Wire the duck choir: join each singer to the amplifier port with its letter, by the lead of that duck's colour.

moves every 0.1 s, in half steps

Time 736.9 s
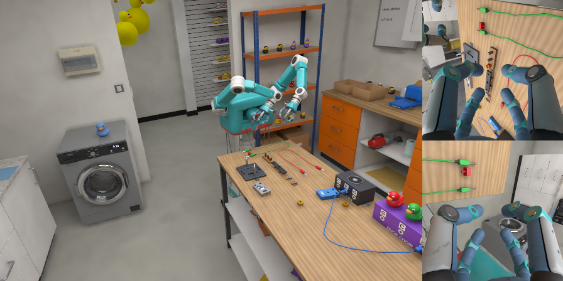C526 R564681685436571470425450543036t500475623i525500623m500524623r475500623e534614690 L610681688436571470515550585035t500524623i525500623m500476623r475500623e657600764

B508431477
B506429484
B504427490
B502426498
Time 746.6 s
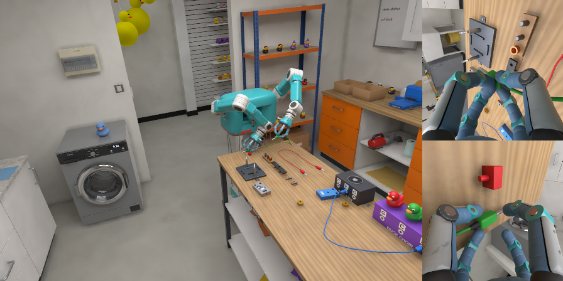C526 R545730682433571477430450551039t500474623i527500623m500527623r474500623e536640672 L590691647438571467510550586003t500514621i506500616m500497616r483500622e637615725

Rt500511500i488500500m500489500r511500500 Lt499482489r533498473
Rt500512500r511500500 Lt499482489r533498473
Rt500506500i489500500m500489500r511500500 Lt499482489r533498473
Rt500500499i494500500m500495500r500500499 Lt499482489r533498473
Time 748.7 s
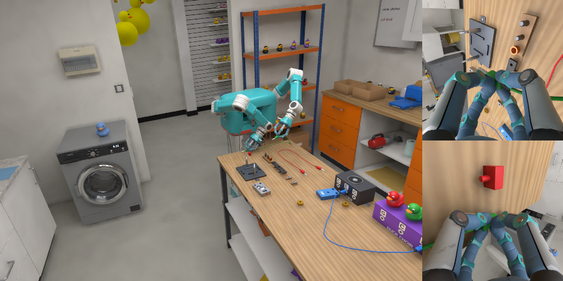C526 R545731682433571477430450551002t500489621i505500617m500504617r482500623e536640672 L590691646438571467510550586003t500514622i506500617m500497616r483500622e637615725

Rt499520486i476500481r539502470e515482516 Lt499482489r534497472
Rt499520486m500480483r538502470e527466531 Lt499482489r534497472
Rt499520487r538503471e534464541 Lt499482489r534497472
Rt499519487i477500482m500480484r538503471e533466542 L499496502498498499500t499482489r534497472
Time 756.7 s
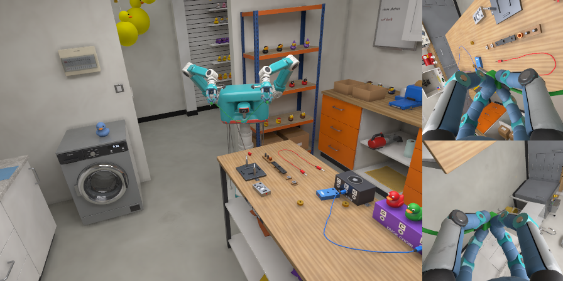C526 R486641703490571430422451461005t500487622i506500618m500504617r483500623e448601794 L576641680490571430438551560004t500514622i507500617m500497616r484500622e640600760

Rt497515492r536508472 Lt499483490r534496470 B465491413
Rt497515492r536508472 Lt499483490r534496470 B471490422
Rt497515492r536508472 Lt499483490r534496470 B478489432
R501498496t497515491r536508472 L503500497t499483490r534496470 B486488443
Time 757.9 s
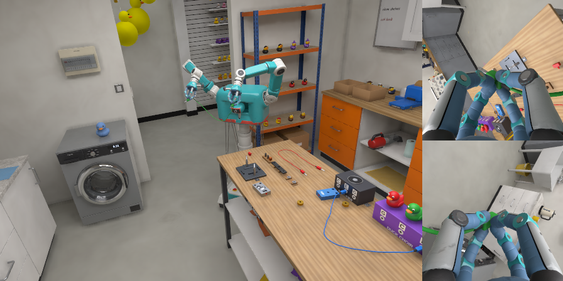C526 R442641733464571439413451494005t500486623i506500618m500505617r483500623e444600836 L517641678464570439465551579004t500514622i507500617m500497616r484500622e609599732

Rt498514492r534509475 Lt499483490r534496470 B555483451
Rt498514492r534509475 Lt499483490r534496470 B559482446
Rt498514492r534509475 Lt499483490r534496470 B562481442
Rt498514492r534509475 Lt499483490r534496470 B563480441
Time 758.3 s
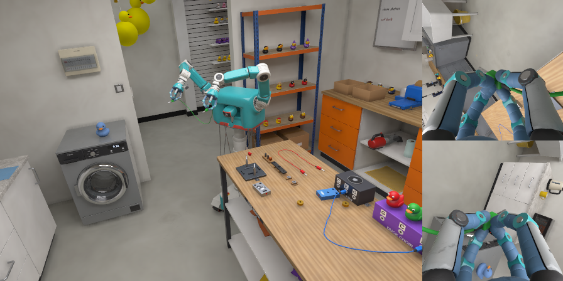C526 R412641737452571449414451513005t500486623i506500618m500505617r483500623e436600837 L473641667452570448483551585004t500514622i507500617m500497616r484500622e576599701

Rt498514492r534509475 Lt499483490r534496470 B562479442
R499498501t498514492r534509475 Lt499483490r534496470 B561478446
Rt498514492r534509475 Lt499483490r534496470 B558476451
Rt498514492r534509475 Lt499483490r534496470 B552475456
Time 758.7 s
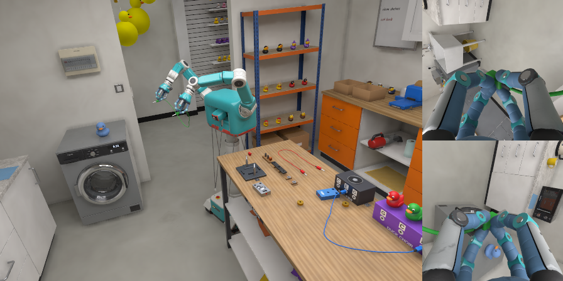C526 R383642747442571460419451531005t500486623i506500618m500505617r483500623e429601839 L427641665442571460502550586004t500515622i507500617m500497616r484500622e535599675

Rt498514492r534509475 L500496503t499483490r534496470 B547473463
Rt498514492r534509475 Lt499483490r534496470 B540472473
Rt498514492r534509475 Lt499483490r534496470 B532471482
Rt498514492r534509475 Lt499483490r534496470 B523469492
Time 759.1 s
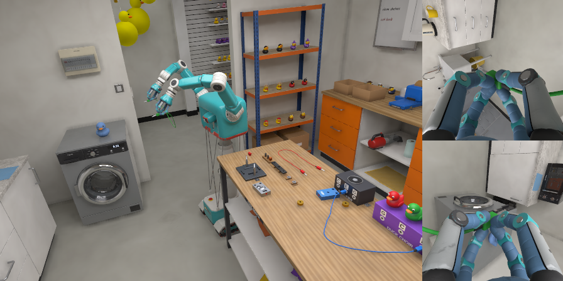C526 R366642756437571469424451542005t500486623i506500618m500505617r483500623e425601841 L398641669437571469514550585004t500515622i507500617m500497616r484500622e503599663

Rt498514492r534509475 L508494502t499483490r534496470 B513468503
R508494502t498514492r534509475 L510494502t499483490r534496470 B505467514
Rt497514492r533509475 Lt499483490r534496470 B508467521
Rt497514492r533509475 L504496500t499483490r534496470 B520467519
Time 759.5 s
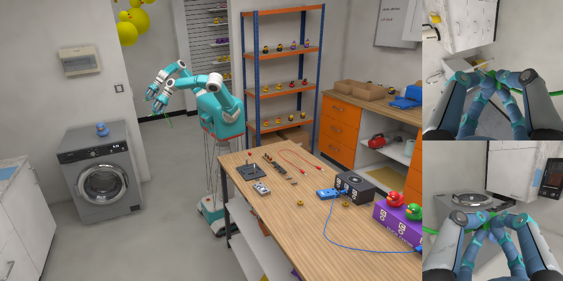C526 R362641756436570470425450544005t500486623i506500618m500505617r483500623e421600840 L393640669435570470516551585004t500515622i507500617m500497616r484500622e495599660

R493502497500498500500t497514492r533509475 Lt499483490r534496470 B532468519
Rt497514492r534509475 Lt499483490r534496470 B536469520
Rt497514492r534509475 Lt499483490r534496470 B531470520
Rt497514492r534509475 Lt499483490r534496470 B518470521
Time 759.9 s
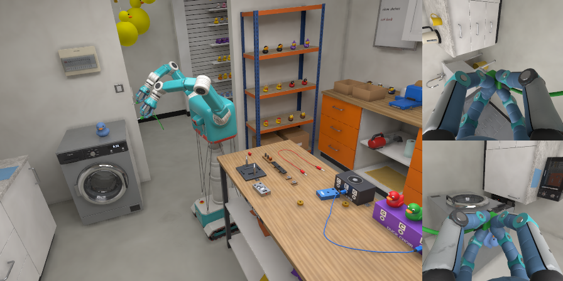C526 R345642750436571471425451544005t500486623i506500618m500505617r483500623e408601835 L374642662436571471517550585004t500515622i507500617m500497616r484500622e479600653

Rt497514492r534509475 Lt499483490r534496470 B505470525
Rt497514492r533509475 Lt499483490r534496470 B502470527
Rt497514492r533509475 Lt499483490r534496470 B506471517
Rt497514492r533509475 L492504498t499483490r534496470 B512472524
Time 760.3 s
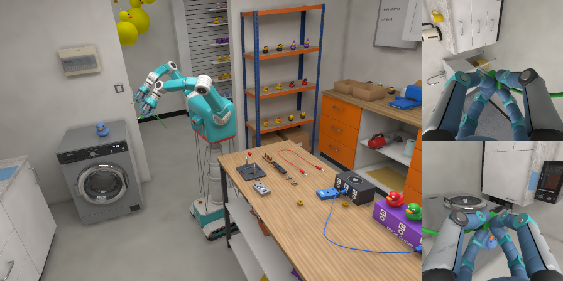C526 R343641747436570469424450543005t500486623i506500618m500505617r483500623e402601832 L375641660436570469515551585004t500515622i507500617m500497616r484500622e478599652

Rt497514492r533509475 Lt499483490r534496470 B517473536
Rt497514492r533509475 Lt499483490r534496470 B522474546
R507494499t497514492r533509475 L507494499t499483490r534496470 B527476553
Rt497514491r533509475 Lt499483490r534496470 B532478559
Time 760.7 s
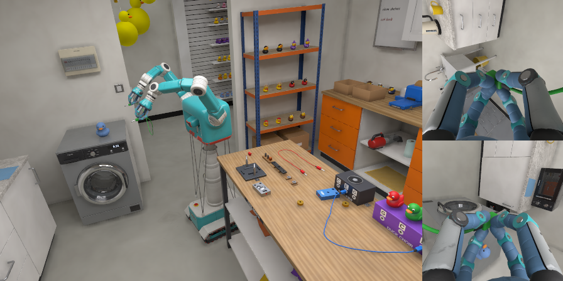C526 R333641735438570466422450539005t500486623i506500618m500505617r483500623e389601824 L369640649438570466510551586004t500515622i507500617m500497616r484500622e472599647

Rt497514491r533509475 Lt499483490r534496470 B537480564
Rt497514492r534509475 Lt499483490r534496470 B542481568
R499498497t497515491i479500483m500482485r535509473 L501498498t499483490r534496470 B546484572
Rt497517490i477500481m500480484r536508471 Lt499483490r534496470 B550487574
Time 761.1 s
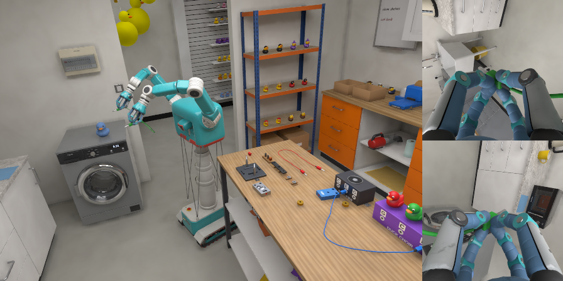C526 R318641709442571459418450529005t500487622i506500618m500504617r483500623e365601806 L364641628442570459501551586004t500515622i507500617m500497616r484500622e467599639

Rt497517490r537508471 Lt499483490r534496470 B554490578
Rt497517490r537508471 Lt499483490r534496470 B558493581
R501498498t497517490r537508471 L501498498t499483490r534496470 B561496584
Rt497516490r536508471 Lt499483490r534496470 B564500585
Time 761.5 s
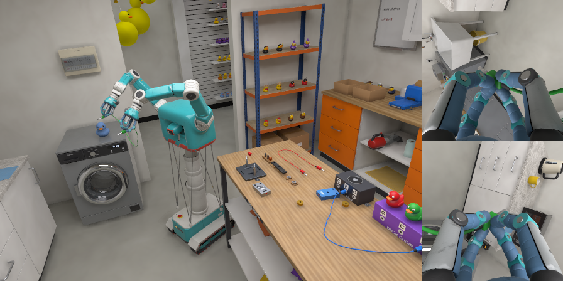C526 R304641673450571450415451516004t500487622i506500618m500504617r483500623e336601776 L362641600449570450487551585004t500515622i507500617m500497616r484500622e461599627

Rt497516491i477500482m500481484r536509472 Lt499483490r534496470 B567503586
Rt497516491r536509472 Lt499483490r534496470 B570506581
Rt497516491r536509472 L500500497t499483490r534496470 B572508576
Rt497516491r536509472 Lt499483490r534496470 B573511570
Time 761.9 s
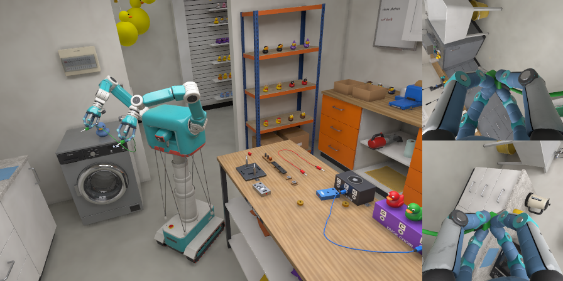C526 R298641622462571440413451496004t500487622i506500618m500504617r483500623e306601732 L371641565462570440468551580004t500515622i507500617m500497616r484500622e462599614

Rt497516490i478500482r536509472 Lt499483489r534496470 B575512561
Rt497515491i478500483m500482485r536509473 L502498499t499483490r534496471 B576513551
Rt497515491r535509473 Lt499482490r534496471 B576514542
Rt497515491r535509473 Lt499482490r534496471 B575515540
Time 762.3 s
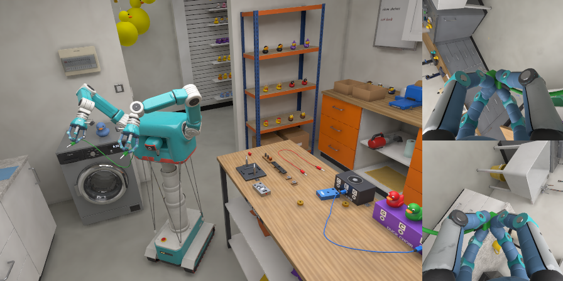C526 R301641571476571434416451478005t500487622i506500618m500504617r483500623e286600680 L384641531475571434452551572004t500515622i507500617m500497616r484500622e464600598

Rt497515491r535509473 Lt499482490r534496471 B575516539
Rt497515491r535509473 L502498499t499482489r534496470 B573516537
Rt497515491r535509473 Lt499482489r534496470 B572517536
Rt497515491r535509473 Lt499482489r534496471 B570518535
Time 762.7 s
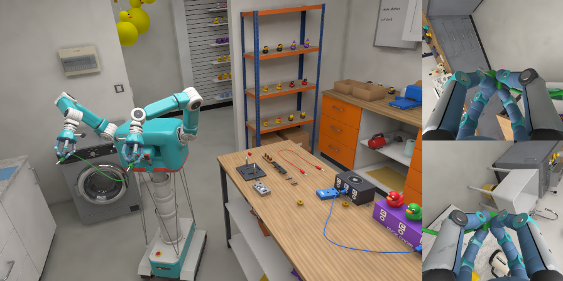C526 R309641527488571430421451464005t500487622i506500618m500504617r483500623e276601630 L399641501487570430440551562004t500515622i507500617m500497616r484500622e465600581

Rt497515491r535509473 Lt499482489r534496471 B567519533
Rt497515491r535509473 Lt499482489r534496471 B563519530
Rt497515491r535509473 Lt499482489r534496471 B560520527
R500498502t497515491r535509473 Lt499482489r534496471 B556521524
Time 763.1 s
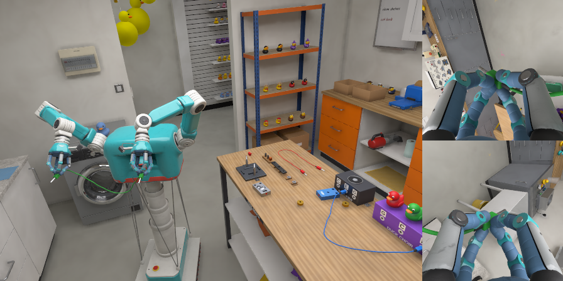C526 R324641489499571429427451452005t500487622i506500618m500504617r483500623e274601585 L416641477498571429431551552004t500515622i507500617m500497616r484500622e469600566

Rt497515491r535509473 Lt499482489r534496471 B552522521
Rt497515491r535509473 L500496502t499482489r534496471 B548523517
Rt497515491r535509473 Lt499482489r534496471 B543523513
Rt497515491r535509473 Lt499482489r534496471 B538524510
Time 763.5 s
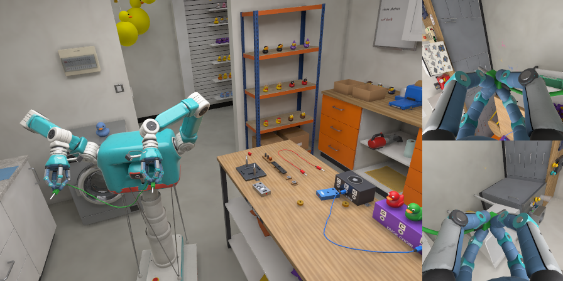C526 R337642462507571430433451444005t500487622i506500618m500504617r483500623e278601550 L430641460506571429426550544004t500515622i507500617m500497616r484500622e473600555

Rt497515491r535509473 Lt499482489r534496471 B533525506
Rt497515491r535509473 Lt499482489r534496471 B528525502
Rt497515491r535509473 Lt499482489r534496471 B522526498
R497496506t497515491r535509473 L497496506t499482489r534496471 B516527494
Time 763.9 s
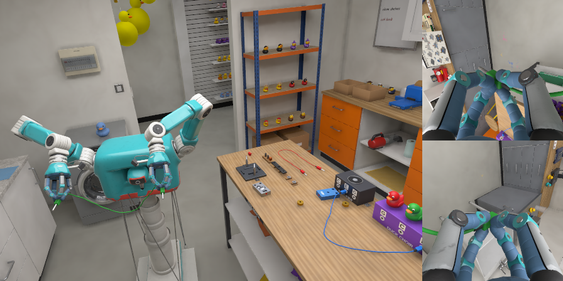C526 R347642446511571430437451440005t500487622i506500618m500504617r483500623e282601529 L440641451511571430423550539004t500515622i507500617m500497616r484500622e477599548

Rt497515491r535509473 Lt499482489r534496471 B510527489
Rt497515491r535509473 Lt499482489r534496471 B504528484
Rt497515491r535509473 Lt499482489r534496471 B501528483
Rt497515491r535509473 Lt499482489r534496471 B504528495
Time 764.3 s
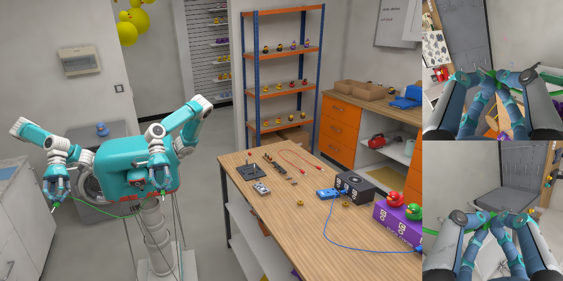C526 R348641443512571430438450440005t500487622i506500618m500504617r483500623e283601524 L440641449511570430423551538004t500515622i507500617m500497616r484500622e477599544

Rt497515491r535509473 Lt499482489r534496471 B510527507
Rt497515491r535509473 Lt499482489r534496471 B511527503
Rt497515491r535509473 Lt499482489r534496471
R494494507t497515491r535509473 Lt499482489r534496471
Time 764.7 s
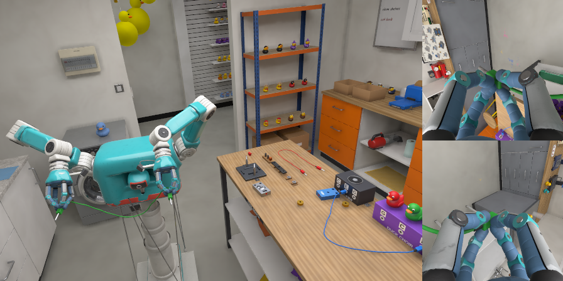C526 R351642436512571431438451439005t500487622i506500618m500504617r483500623e286601515 L444642443512571431422550538004t500515622i507500617m500497616r484500622e480600543

Rt497515491r535509473 Lt499480488i479500484m500518485r535497469
Rt497515491r535509473 Lt499480488r535497469
Rt497515491r535509473 Lt499482489i481500486m500516487r533496471
Rt497515491r535509473 Lt499482489r533496471
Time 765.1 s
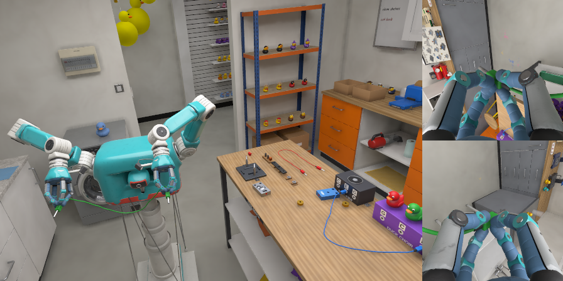C526 R353642437513571431439451438005t500487622i506500618m500504617r483500623e285601518 L445642445513571430422550537004t500515622i507500617m500497616r484500622e479599542

Rt497515491r535509473 Lt499482489r533496472
Rt497515491r535509473 Lt499482489r533496472
Rt497515491r535509473 Lt499482489r533496472
Rt497515491r535509473 Lt499482489r533496472
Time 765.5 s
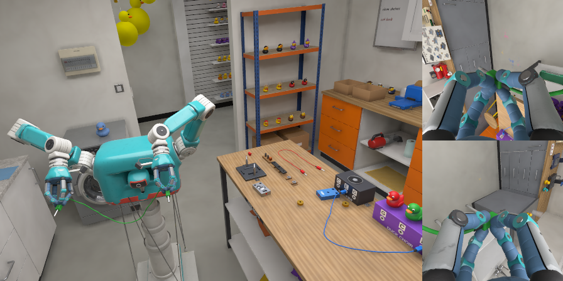C526 R352641438513571430439450438005t500487622i506500618m500504617r483500623e285601517 L445641446513570430422551537004t500515622i507500617m500497616r484500622e479599542

Rt497515491r535509473 Lt499482489r533496472 B500500500
Rt497515491r535509473 Lt499482489r533496472
Rt497515491r535509473 L500496502t499482489r533496472
R501496504t497515491r535509473 L501496506t499482489r533497472
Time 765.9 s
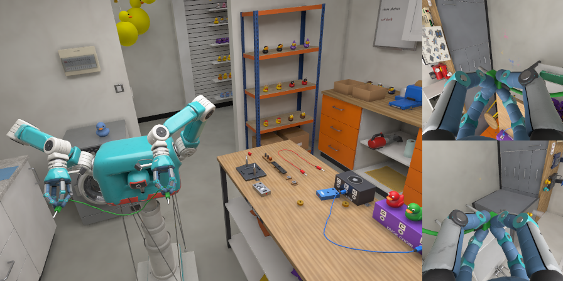C526 R352642437513571431439451438005t500487622i506500618m500504617r483500623e285601517 L445641445513571430422550537004t500515622i507500617m500497616r484500622e479599542

Rt497515491r535509473 Lt499482489r533497472
Rt497515491r535509473 Lt499482489r533497472
Rt497515491r535509473 Lt499482489r533497472
Rt497515491r535509473 Lt499481489r533497472
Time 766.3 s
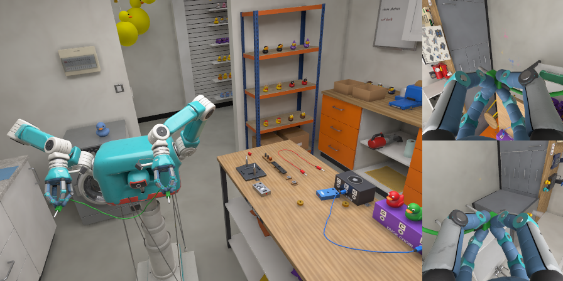C526 R353642438513571431439451438005t500487622i506500618m500504617r483500623e286601517 L445641445513571430422550537004t500515622i507500617m500497616r484500622e480599542

Rt497515491r535509473 Lt499481489r533497472
R497496506t497515491r535509473 L497496504t499481489r533497472
Rt497515491r535509473 Lt499481489r533497472
Rt497515491r535509473 L498496500t499481489r533497472
